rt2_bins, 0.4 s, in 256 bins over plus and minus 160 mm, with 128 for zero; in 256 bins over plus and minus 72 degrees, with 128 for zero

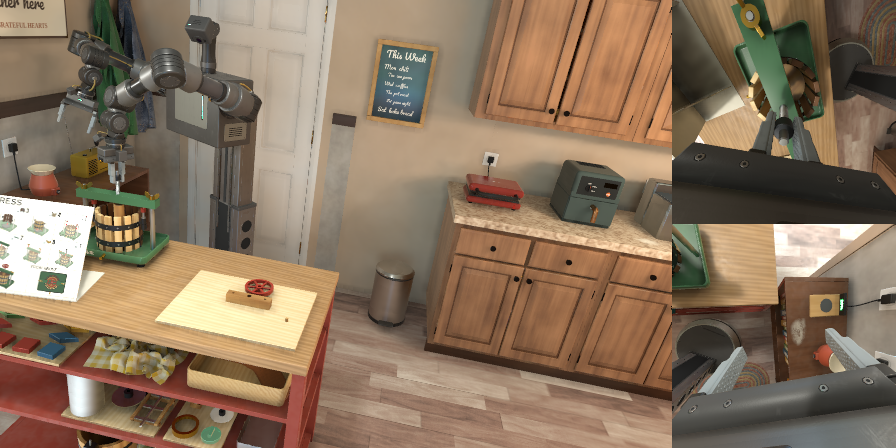R 447 -341 386, 33 -7 -94, 61 -75 27, 110. L 509 87 290, 0 0 -100, -100 -2 0, 23. Base. Camera 1377 1688 908, -75 -54 -38, -62 78 13

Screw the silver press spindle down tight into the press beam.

0 128 128 128 128 128 128 0 128 128 127 128 128 45 255 128 128 128
